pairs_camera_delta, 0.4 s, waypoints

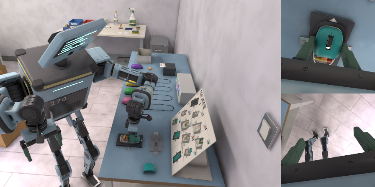R -377 224 822, -3 84 54, -75 34 -57, 110. L -41 247 1171, -5 84 54, -6 54 -84, 58. Base. Camera 1699, 3 -84 -54

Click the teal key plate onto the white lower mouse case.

R: position x=+1 y=+0 z=+0 | L: position x=+0 y=-3 z=-2 grip=-4 | base forward=+0 left=+0 turn_left=+0.0
